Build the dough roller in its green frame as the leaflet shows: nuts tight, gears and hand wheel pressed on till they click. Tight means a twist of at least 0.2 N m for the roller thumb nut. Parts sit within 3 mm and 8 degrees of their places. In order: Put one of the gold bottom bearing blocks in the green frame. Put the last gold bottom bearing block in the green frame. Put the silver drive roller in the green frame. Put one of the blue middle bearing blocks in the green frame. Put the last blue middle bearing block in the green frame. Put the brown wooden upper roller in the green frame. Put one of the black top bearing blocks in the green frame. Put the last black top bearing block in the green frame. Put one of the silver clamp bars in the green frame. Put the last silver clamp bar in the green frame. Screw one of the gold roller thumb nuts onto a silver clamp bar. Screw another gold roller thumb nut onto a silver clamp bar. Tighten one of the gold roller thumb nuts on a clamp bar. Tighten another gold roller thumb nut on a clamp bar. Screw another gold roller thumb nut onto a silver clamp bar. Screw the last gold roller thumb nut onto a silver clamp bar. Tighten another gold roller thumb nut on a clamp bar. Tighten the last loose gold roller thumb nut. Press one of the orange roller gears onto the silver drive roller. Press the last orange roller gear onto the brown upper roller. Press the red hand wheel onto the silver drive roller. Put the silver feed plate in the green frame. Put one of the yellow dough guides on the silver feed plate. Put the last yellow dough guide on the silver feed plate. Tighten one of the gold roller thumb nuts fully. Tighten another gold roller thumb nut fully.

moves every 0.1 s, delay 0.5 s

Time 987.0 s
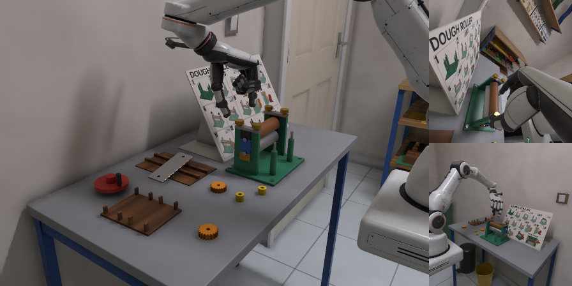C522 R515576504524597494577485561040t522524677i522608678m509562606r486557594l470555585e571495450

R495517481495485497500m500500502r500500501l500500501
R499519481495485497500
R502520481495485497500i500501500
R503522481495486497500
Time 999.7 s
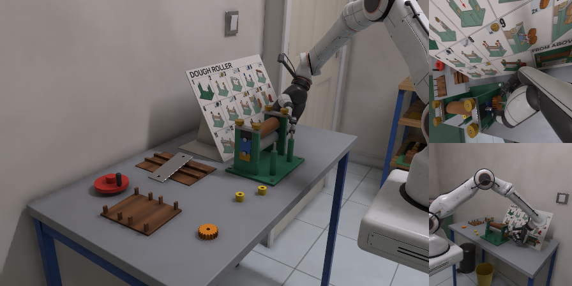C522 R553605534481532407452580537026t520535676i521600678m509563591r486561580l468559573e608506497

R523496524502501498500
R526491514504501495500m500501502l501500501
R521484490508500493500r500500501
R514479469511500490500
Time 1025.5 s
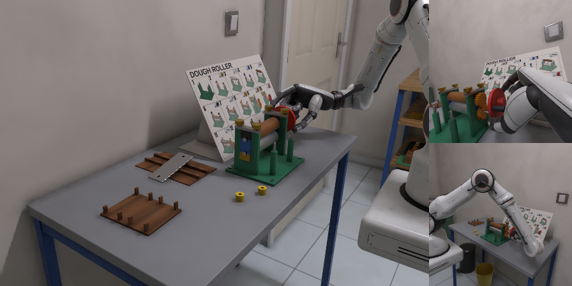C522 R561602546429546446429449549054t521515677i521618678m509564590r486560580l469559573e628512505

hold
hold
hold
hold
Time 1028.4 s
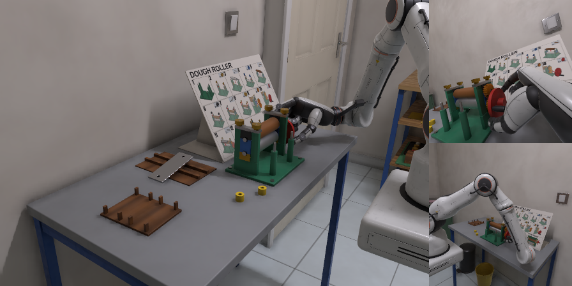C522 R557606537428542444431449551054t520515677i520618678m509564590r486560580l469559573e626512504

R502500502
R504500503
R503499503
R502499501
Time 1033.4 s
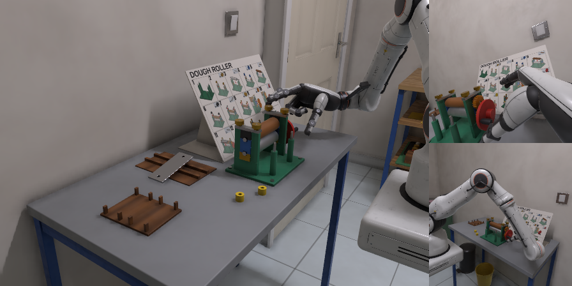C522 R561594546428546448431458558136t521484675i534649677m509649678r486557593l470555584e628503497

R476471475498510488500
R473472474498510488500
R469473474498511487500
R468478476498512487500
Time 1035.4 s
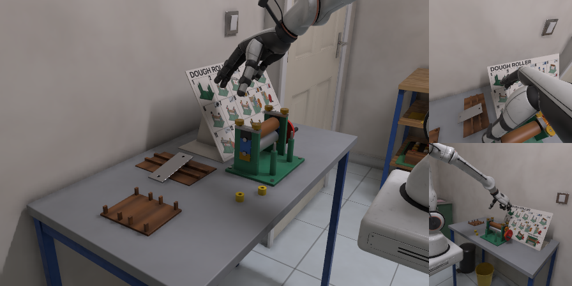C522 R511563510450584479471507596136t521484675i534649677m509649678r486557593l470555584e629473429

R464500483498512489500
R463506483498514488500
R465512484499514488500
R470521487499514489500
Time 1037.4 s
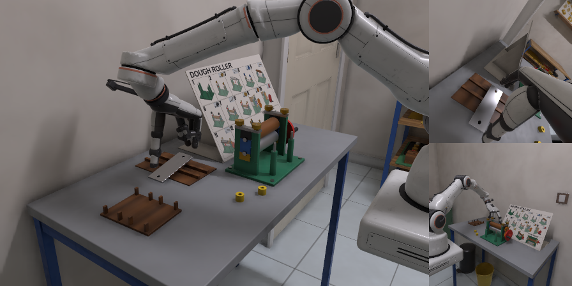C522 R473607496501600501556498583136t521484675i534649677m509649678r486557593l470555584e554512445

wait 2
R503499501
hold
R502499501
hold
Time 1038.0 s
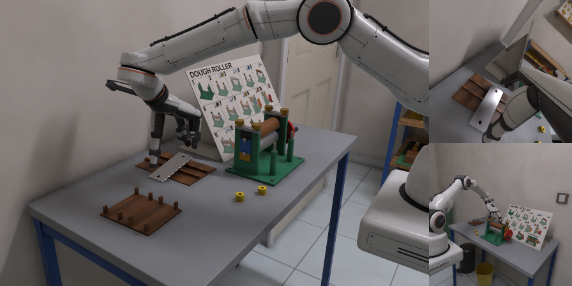C522 R473607496502600501556498583136t521484675i534649677m509649678r486557593l470555584e554512445

hold
R499504502501501500500
R497510504502501499500
R496515505502501499500
R496515505502501499500
R499514504
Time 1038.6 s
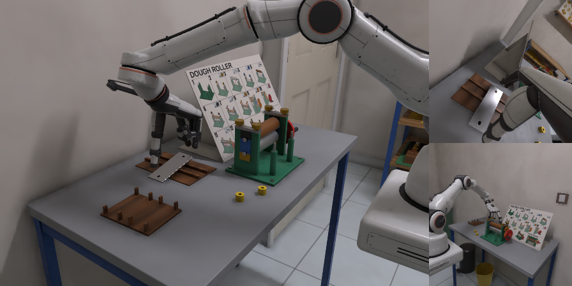C522 R473607497502600501556498583136t521484675i534649677m509649678r486557593l470555584e554512446

R500513501
R501512500
R501510500
R501505501
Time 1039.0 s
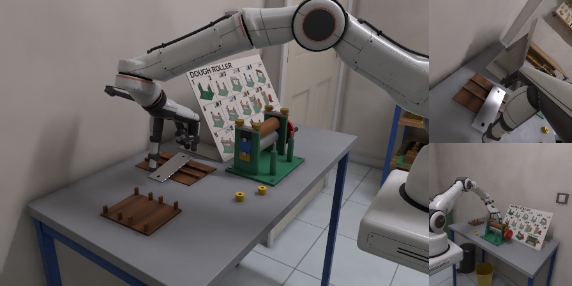C522 R471612498503600504557495582136t521484675i534649677m509649678r486557593l470555584e551518446

hold
hold
R503500502
R505500505
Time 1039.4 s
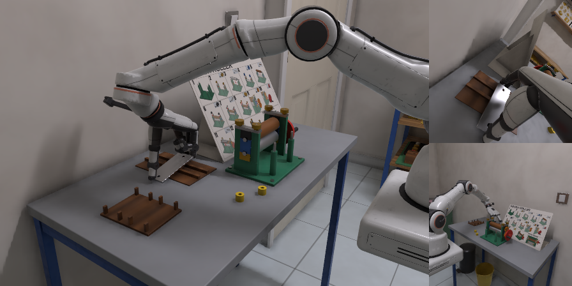C522 R471619499504600504558495582136t521484675i534649677m509649678r486557593l470555584e549521447

R506499507
R506499507
R505499506t501502501
R505499505t501503501
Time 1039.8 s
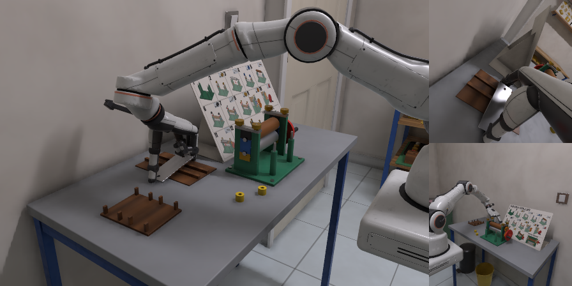C522 R471619499503600504557495582136t521484675i534649677m509649678r486557593l470555584e549521447

hold
hold
R501499500500500500500t500503501
R500498499499500501500
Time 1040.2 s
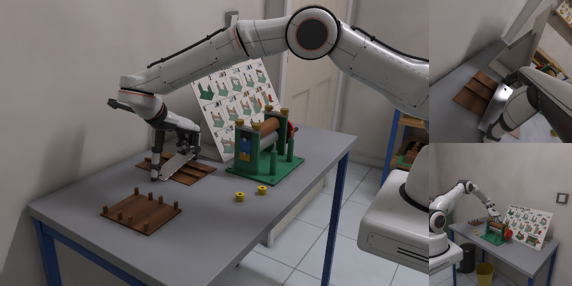C522 R473619502503600504557495582136t521483675i534649677m509649678r486557593l470555584e550519448

R500497498498500502500t499503501
R500497498
R500497499499500501500
R500498499t500499500
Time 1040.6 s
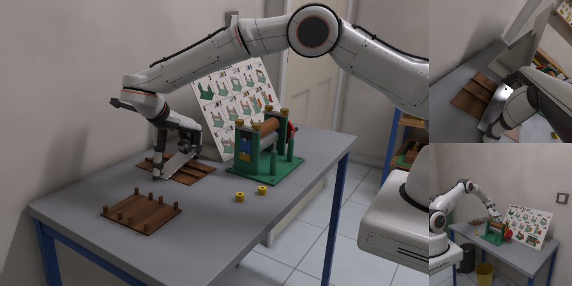C522 R473619503503600504557495582136t522483675i534649677m509649678r486557593l470555584e551519448

hold
hold
Rt500499500
hold
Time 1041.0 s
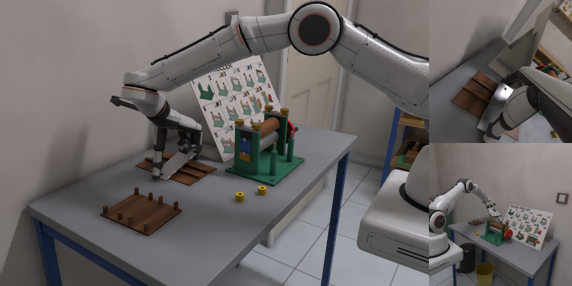C522 R473619502501600502558498582136t521486676i534649677m509649678r486557593l470555584e551518448

R501499499
R500500498
R500500498
R500499498
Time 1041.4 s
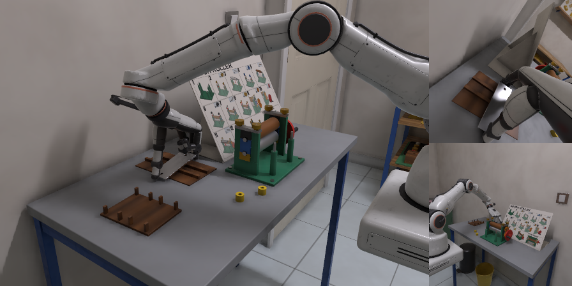C522 R473619501501600501558498582136t521485675i534649677m509649678r486557593l470555584e551517448

hold
hold
hold
R502500500500499500500
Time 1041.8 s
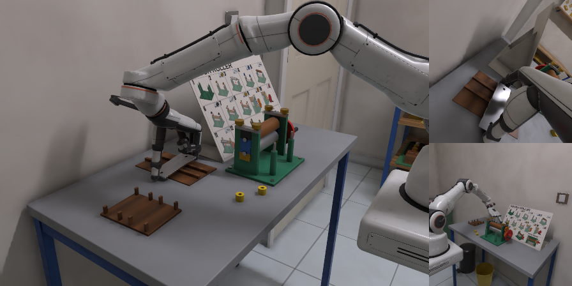C522 R472619501501600501558498582136t521484675i534649677m509649678r486557593l470555584e551518448

Rt500508502i500497501m500497500
Rt500510502i500495501m500495500
Rt500504501i500499500
Rt500504501i500498501m500499500
Rt500508502i500496501m500498500r500500498l500500498
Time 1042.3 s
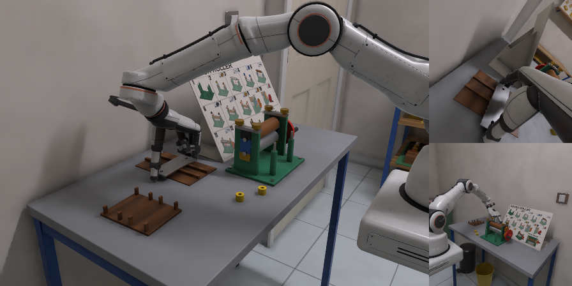C522 R472619501501600501557498582136t521484675i534649677m509649678r486557593l470555584e551518448

Ri500495502r500500496l501500496
Rr500500496
Rr500500496l501501496
Rr500500496l501501496
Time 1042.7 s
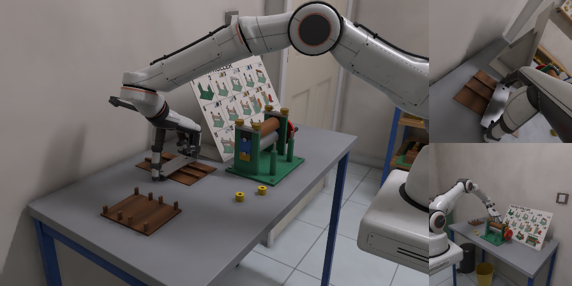C522 R472619500501600501557498582136t521487676i534648677m509647678r486557593l470555584e551518448

hold
Rr499501497l500501497
hold
Rt501508502m500497501r499502498
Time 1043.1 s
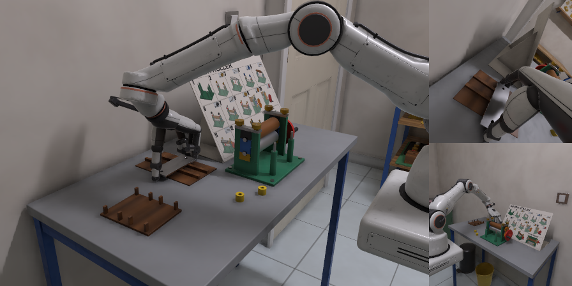C522 R472619500501600501557498582136t521488676i534648677m509647678r486557589l470556580e551518448

hold
Rr500502498l500501499
R502498500
R502491500
R501483501
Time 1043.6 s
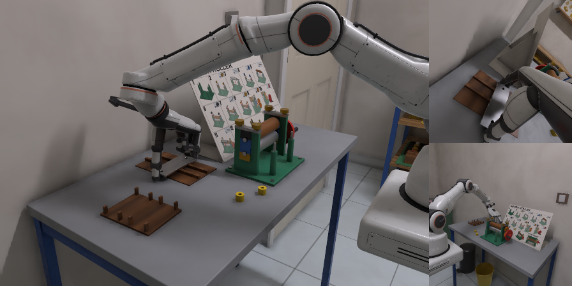C522 R472619500501600502557498582136t521488676i534648677m509647678r486558584l470558576e551518448

R501477501
R502476500
R502474500
R504474500t499505501m500495500
R506475499
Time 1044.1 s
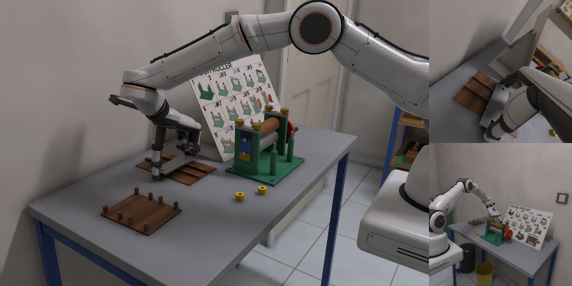C522 R472616501501600501557498582136t522489676i534646678m509647678r486559583l469559575e552516448

R510476498501500500500
R518473497502499500500
R527469495502498499500
R536467493503498499500
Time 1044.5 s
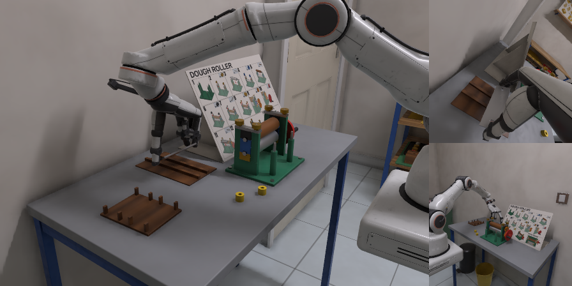C522 R473607500501600501557498582134t522490677i534643679m509648678r486559583l469559575e554513447

R541468492503499499500
R545470492503499499500
R547473494503498499500
R549477496503498499500
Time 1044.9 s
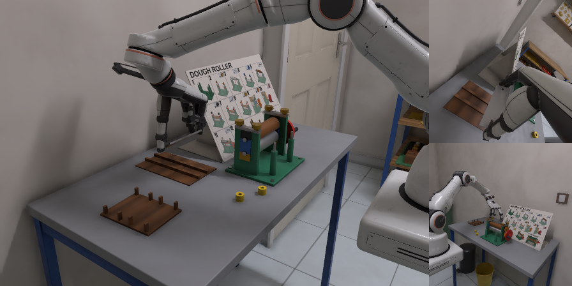C522 R480594499501600504555497583134t522490677i534643679m509648678r486559583l469559575e563501445

R551481498502499500500
R553487500501499500500
R554492502501499500500
R555497504500499500500
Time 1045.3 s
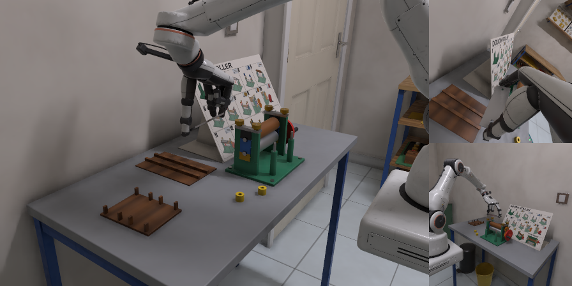C522 R498581496500600508553493585134t522490677i534643679m509648678r486559583l469559575e581486440

R554500505500499500500
R554502506500500501500
R554504506499500501500t499504501
R553507507498500500500
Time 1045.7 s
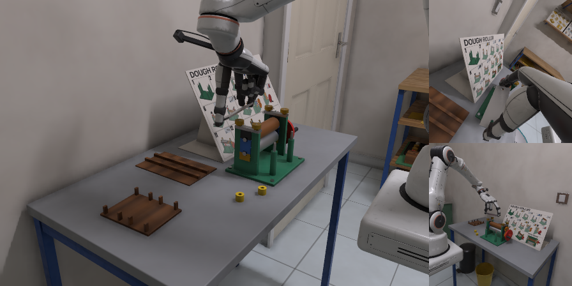C522 R520575495498599511550492586134t522490677i534643679m509648678r486559583l469559575e603476436

R546511508498502499500
R519522508496506496500
R493532507494509494500
R485531505495507494500
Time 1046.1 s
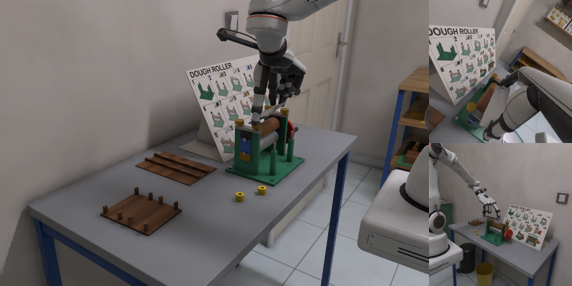C522 R543576497494599510549494587134t521490677i534643679m509648678r486559583l469559575e625473431

R492522502498504497500
R498511501
R500505500500500500500
hold
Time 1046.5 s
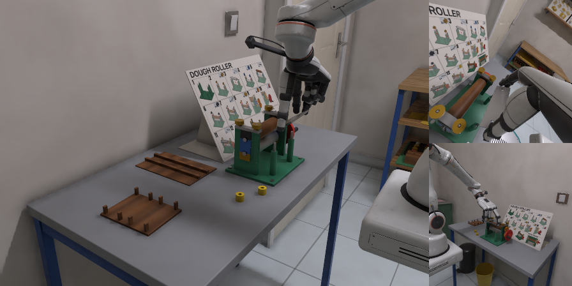C522 R553586500498600503555498584134t521490677i534643679m509648678r486559583l469559575e624473432

hold
hold
hold
hold
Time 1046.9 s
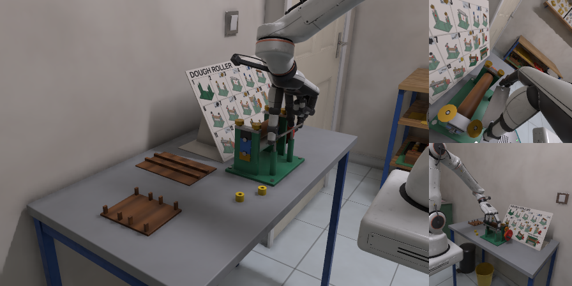C522 R551592500501600501558498582134t521490677i534643679m509648678r486559583l469559575e616474435

R500500500
hold
hold
hold
R502498499502501503500
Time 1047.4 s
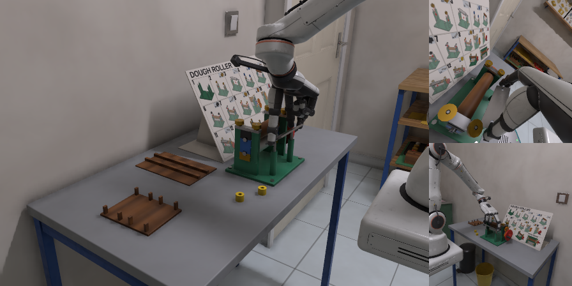C522 R551593500501600501558498582134t521490677i534643679m509648678r486559583l469559575e616474435

R503497499504501506500
R503497498505500508500
R503497498506500508500
R503497498505500507500
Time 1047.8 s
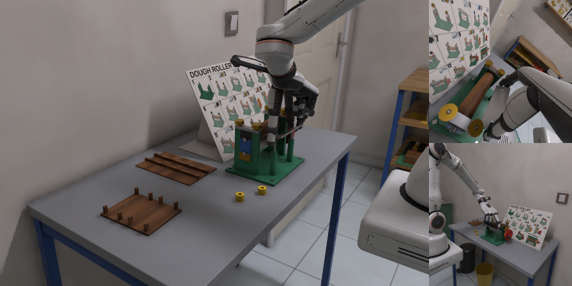C522 R551593500501600501558498582134t521490677i534643679m509648678r486559583l469559575e615474436

R503498498504500506500
R502498500503500504500
R501498500501500502500
R500499500500500501500
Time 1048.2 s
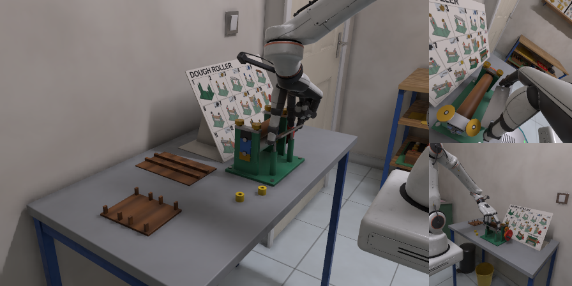C522 R551592500491599509558498581134t521490677i534643679m509648678r486559583l469559575e622473433

hold
hold
hold
hold
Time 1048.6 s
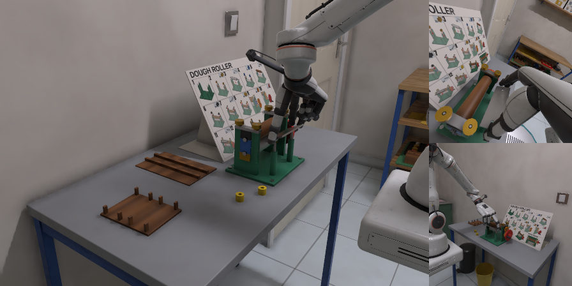C522 R551591500485598513558498581134t521490677i534643679m509648678r486559583l469559575e626473431

R499499502 B498500500
R497499503 B496500500
R496499503 B494500500
R495499504 B493500500
R493499505 B491500500
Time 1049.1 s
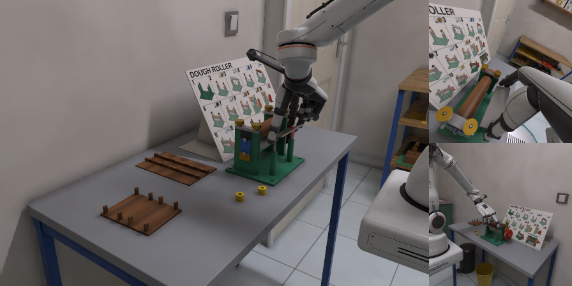C522 R551591500484598513558499581134t521490677i534643679m509648678r486559583l469559575e626473431

R492499506 B489500500
R491499507 B488500500
R490499508 B487500500
R489499508 B485500500
